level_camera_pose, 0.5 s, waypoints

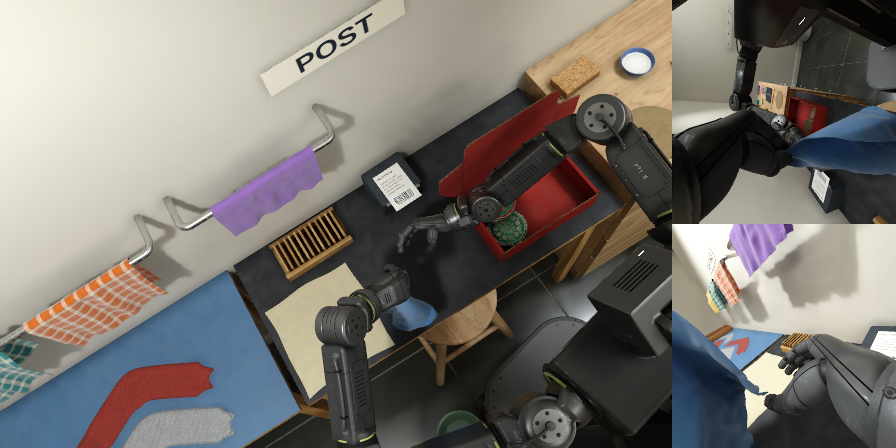R -85 1335 418, -48 42 -77, -85 0 53, 37, tips 13 14 105, 17 64 106, 4 64 105, -11 65 102, -23 66 91. L -117 1161 305, -13 82 56, -97 0 -23, 0, tips 11 -39 102, 15 -46 106, 3 -43 104, -10 -39 103, -23 -41 92. Base. Camera 1502, -18 92 35, 98 19 0
R479834354452542423415500553037t500500500i500500500m500500500r500500500l500500500 L471790326487582556403500477000t500500500i500500500m500500500r500500500l500500500 B500500500

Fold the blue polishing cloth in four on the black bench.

R474837346452542423415500553022t500509499i500494499m500497499r500496500l500496500 L471790326487582556402500478000t504485493i501514494m501503499
